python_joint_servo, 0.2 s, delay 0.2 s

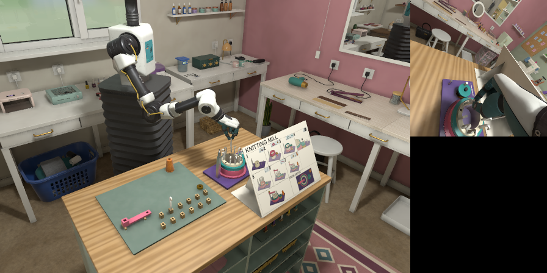R joints 25 7 93 23 -78 -21, 570 -207 977, 9 4 -99, 91 41 10, 0, tips 15 38 124, 16 54 125, 6 45 63, -10 43 56, -22 42 51. Torso joints 446. Base. Camera 753 -1387 1672, -22 83 -51, 96 27 2
arm.servo_j([0.442, 0.114, 1.621, 0.407, -1.368, -0.366])
arm.gripper.move(0.000)
arm.move_thumb(0.015, 0.038, 0.124)
arm.move_index(0.016, 0.054, 0.125)
arm.move_middle(0.006, 0.045, 0.063)
arm.move_ring(-0.010, 0.043, 0.056)
arm.move_little(-0.022, 0.042, 0.051)
torso.move(0.446)
base.move(0.000, 0.000, 0.000)

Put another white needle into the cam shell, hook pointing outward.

arm.servo_j([0.436, 0.114, 1.616, 0.408, -1.358, -0.368])
arm.move_thumb(0.016, 0.046, 0.122)
arm.move_index(0.017, 0.046, 0.122)
arm.move_middle(0.006, 0.045, 0.064)
